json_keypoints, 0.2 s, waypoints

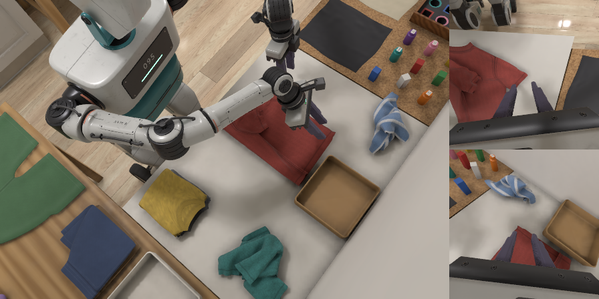R 627 136 64, 53 15 -84, 36 -93 6, 40. L 445 262 63, 17 -2 -99, -5 100 -3, 41. Base. Camera 692 -330 1065, -26 25 -93, 85 52 -10
{"right": {"points": [563.5, 117.9, 164.6, 615.8, 163.6, 62.2, 637.6, 107.5, 66.0]}, "left": {"points": [424.5, 264.6, 181.7, 443.6, 292.6, 62.6, 446.5, 231.9, 64.4]}, "base": [0.0, 0.0, 0.000]}

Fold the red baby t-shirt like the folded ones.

{"right": {"points": [572.0, 137.8, 150.0, 630.9, 184.3, 51.7, 647.1, 126.2, 52.4]}, "left": {"points": [414.1, 263.7, 169.3, 437.0, 291.3, 50.9, 431.5, 230.9, 51.3]}, "base": [-0.1, 0.0, 0.000]}
